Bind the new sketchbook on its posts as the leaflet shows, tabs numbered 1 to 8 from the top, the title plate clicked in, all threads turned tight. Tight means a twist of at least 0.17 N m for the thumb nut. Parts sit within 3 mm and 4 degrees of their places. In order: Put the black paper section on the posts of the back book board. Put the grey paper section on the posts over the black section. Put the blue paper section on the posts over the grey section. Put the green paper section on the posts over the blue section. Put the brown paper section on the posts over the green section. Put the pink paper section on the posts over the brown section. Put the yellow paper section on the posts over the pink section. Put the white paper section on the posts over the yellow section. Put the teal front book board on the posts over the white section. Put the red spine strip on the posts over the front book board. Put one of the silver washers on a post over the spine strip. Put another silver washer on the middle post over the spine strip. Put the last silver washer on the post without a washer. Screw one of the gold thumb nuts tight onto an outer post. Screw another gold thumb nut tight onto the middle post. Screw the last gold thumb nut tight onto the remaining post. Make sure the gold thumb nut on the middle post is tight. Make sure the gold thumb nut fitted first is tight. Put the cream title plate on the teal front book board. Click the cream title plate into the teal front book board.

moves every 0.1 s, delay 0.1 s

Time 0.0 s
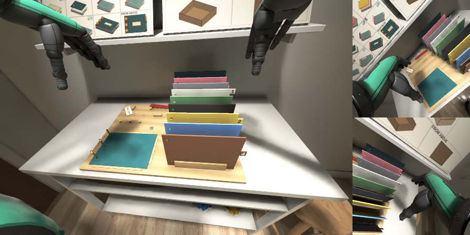C540 R541524329500600499532501595096t515488623i521606624m504606625r487607622l472604602e594507254 L443520323501600501468501405096t515512623i521394624m504394625r487393622l472396602e375518261 E519528

hold
R498499497
R495498492
R491496485
R486494477 L500499499
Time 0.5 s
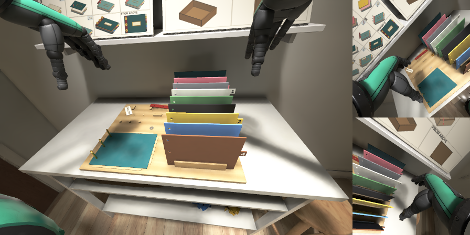C540 R539523326500600499532501595096t515488623i521606624m504606625r487607622l472604602e594506254 L443520323501600500468501405096t515512623i521394624m504394625r487393622l472396602e375518261 E519528

R486494477
R490496482
R494498490
hold
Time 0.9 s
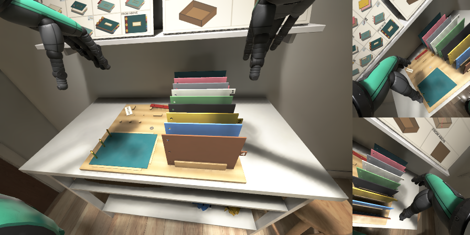C540 R535521318500600500532500595096t515488623i521606624m504606625r487607622l472604602e594504253 L443520323501600500468501405096t515512623i521394624m504394625r487393622l472396602e375518261 E519528

hold
hold
hold
R500497499 L500497499
R500490498e499492498 L499491499e499491498
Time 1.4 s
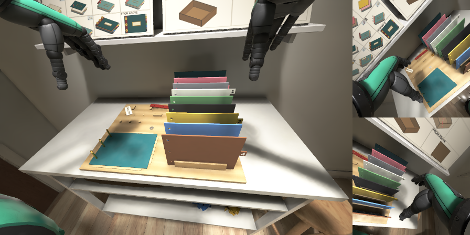C540 R535521318500600499532501595096t515488623i521606624m504606625r487607622l472604602e594504253 L443520323501600500468501405096t515512623i521394624m504394625r487393622l472396602e375517260 E519528

R499482498501500500500e498484495 L499483498501500500500e498482495
R499475497e497476493 L499476497e498471491
R499474497e496475494 L500474497e499464489
R500471499e495474494 L500471499e500461488
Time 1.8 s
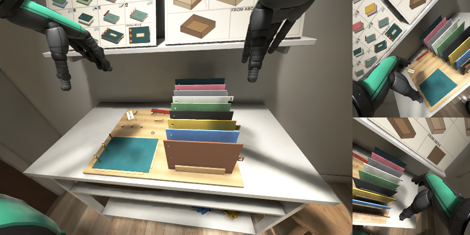C538 R536521321500600500533500595096t515488623i521606624m504606625r487607622l472604602e594504254 L444520326501600501468502405096t515512623i521394624m504394625r487393622l472396602e376514261 E519528

R500475501e495476494 L500475501e500466491
R500480501e497479495 L501479501e499472493
R500481501e497479495 L501481501e499473494
R500481500e497478495 L500481500e499473494
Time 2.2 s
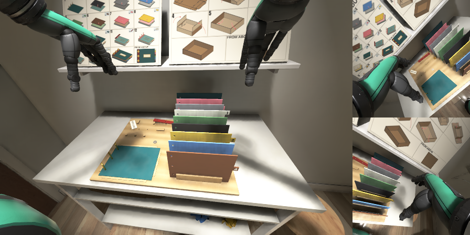C536 R538522325500600500533500595096t515488623i521606624m504606625r487607622l472604602e594505256 L446521331501600501467501406096t515512623i521394624m504394625r487393622l472396602e377512262 E519528

R501480500e497478495 L500480500e499473494
R501480500e497478495 L500479500e500473495
R501481501e497479496 L500480501e500473496
R500481502e497479496 L501481501e500473496
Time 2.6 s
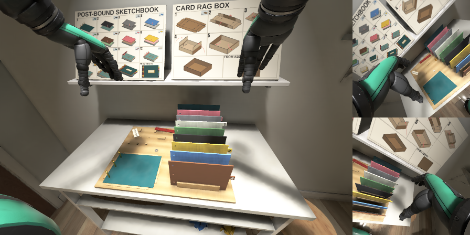C534 R539524330500600500533500594096t515488623i521606624m504606625r487607622l472604602e594507258 L448523335501600501467501406096t515512623i521394624m504394625r487393622l472396602e379511264 E519528

R500483502e498480496 L501484501e499476497
R501490501499500500500e499485497 L500489501499500500500e499483499
L500496501
hold
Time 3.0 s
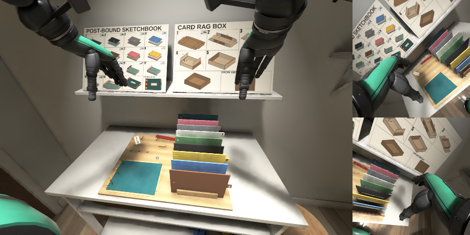C532 R541528333500600499533501594096t515488623i521606624m504606625r487607622l472604602e594510260 L449526339501600500467501406096t515512623i521394624m504394625r487393622l472396602e380512267 E519528

R500500501
hold
hold
B500500501
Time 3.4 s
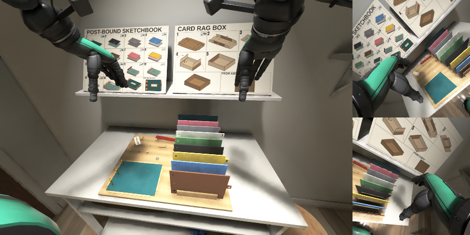C532 R541528333500600499533501594096t515488623i521606624m504606625r487607622l472604602e594510259 L449527339501600500467500406096t515512623i521394624m504394625r487393622l472396602e380512266 E519528

B502501509
B506503524
B511504540
B514506554
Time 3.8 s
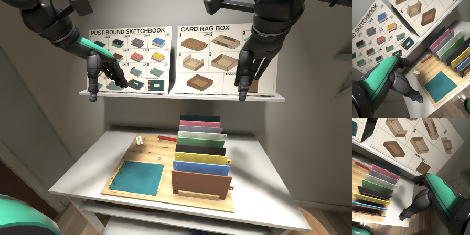C532 R540527333500600499533501594096t515488623i521606624m504606625r487607622l472604602e593510263 L449526339500600501467501406096t515512623i521394624m504394625r487393622l472396602e378512266 E519528

L499501503 B516507564
R499500501 B517508570
B518508571
B518509569
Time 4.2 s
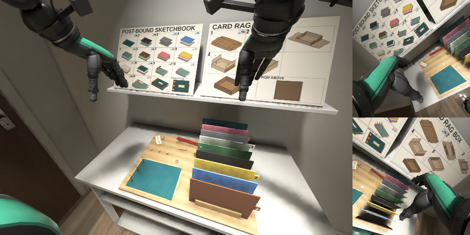C532 R540528333500600499533501594096t515488623i521606624m504606625r487607622l472604602e593509263 L449527339501600500467500406096t515512623i521394624m504394625r487393622l472396602e378512264 E519528

B516508563
B513506554
B510504541
B506502525
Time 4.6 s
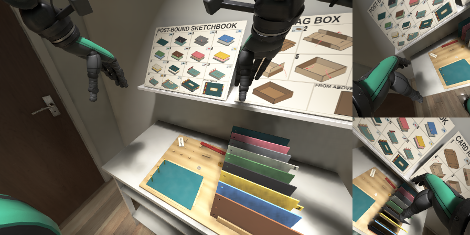C532 R540528333500600499533501594096t515488623i521606624m504606625r487607622l472604602e594509261 L449527339501600500467500406096t515512623i521394624m504394625r487393622l472396602e379512265 E519528

hold
hold
hold
hold
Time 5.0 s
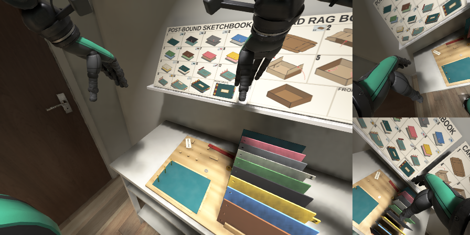C532 R540527333500600499533501594096t515488623i521606624m504606625r487607622l472604602e594509260 L449526339501600500467501406096t515512623i521394624m504394625r487393622l472396602e380512267 E519528

hold
hold
E491512
E472538
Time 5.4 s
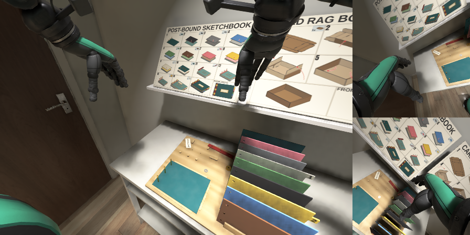C532 R540528333500600499533501594096t515488623i521606624m504606625r487607622l472604602e594509260 L449526339501600500467500406096t515512623i521394624m504394625r487393622l472396602e380512266 E519528

E450567
E436586
E438584
E456561
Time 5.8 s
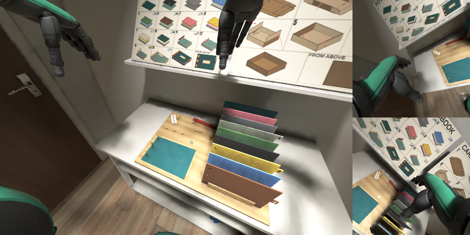C547 R519522343500600499514501599096t515488623i521606624m504606625r487607622l472604602e586504281 L428521330500600501487501401096t515512623i521394624m504394625r487393622l472396602e374506245 E508543

hold
hold
hold
hold
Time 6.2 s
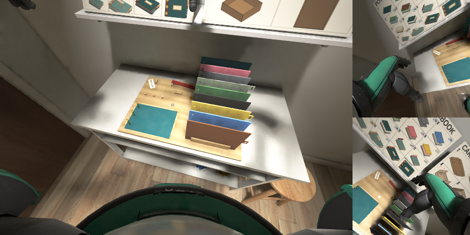C557 R505519347500600499502501600096t515488623i521606624m504606625r487607622l472604602e579501294 L417518324500600501498501400096t515512623i521394624m504394625r487393622l472396602e373503233 E501552

hold
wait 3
Li501500500m501500500r500516501l500505502
Li502500500r500543492l502529507
Li502500500m502500500r502561465l506557491
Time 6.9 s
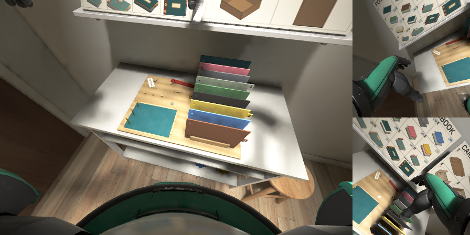C557 R505519347500600499502501600096t515488623i521606624m504606625r487607622l472604602e579501294 L416518324500600501498501400096t515512623i522395624m505394625r487414622l472406607e373503233 E501552

Lr503546448l507557463
Ll504531455
Ll500507469
Ll500500490
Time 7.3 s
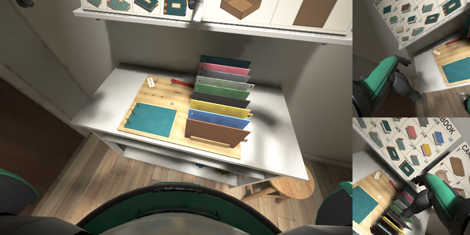C557 R505519347500600499502501600096t515488623i521606624m504606625r487607622l472604602e579501294 L416518324500600501498501400096t515512623i523394624m506394625r490460570l478461564e373503233 E501552

Lt500499500i500505501m500502500r500500496l501500495
R505500498 L502504501500500498500t500493501i500510501m500507500l501499497
R510501496 L505509502500500496500t500489501i501514501m500512500
R519502494 L511518504499501492500t500485501i501512500m500512500
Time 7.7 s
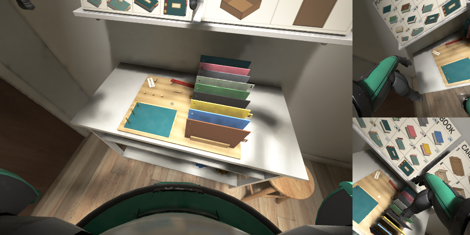C557 R507519346500600499502501600096t515488623i521606624m504606625r487607622l472604602e581501293 L417520324503600500498500400087t515505624i523405626m506401625r490460567l479461559e373505234 E501552

R527504491 L516528507499501488500t500487500i500511500m500512500
R533504489 L520536509499501485500t500488500i500511500m500512500
R534504489 L523540510499502483500t500487500i500512500m500512500e493572528
R533504489 L524542510498502482500t500487500i500512500m500512500e501586531
